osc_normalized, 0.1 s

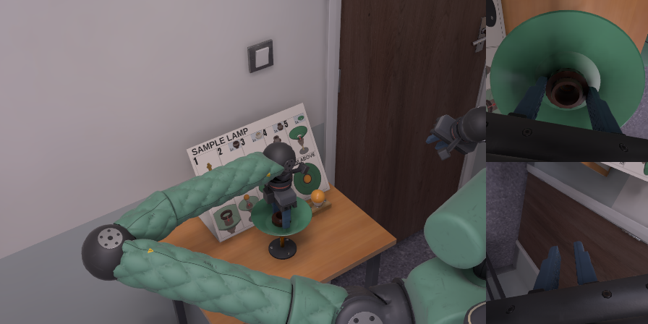R 565 -109 287, 68 18 -71, 36 76 54, 20. L 515 335 130, 0 0 -100, -96 -28 0, 54. Camera -622 494 1220, 79 -5 -61, -11 -99 -7

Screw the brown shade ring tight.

[0.000, 0.000, 0.000, 0.000, 0.000, 0.000, 0.63, 0.000, 0.000, 0.000, -0.001, 0.001, -0.007, 0.74]
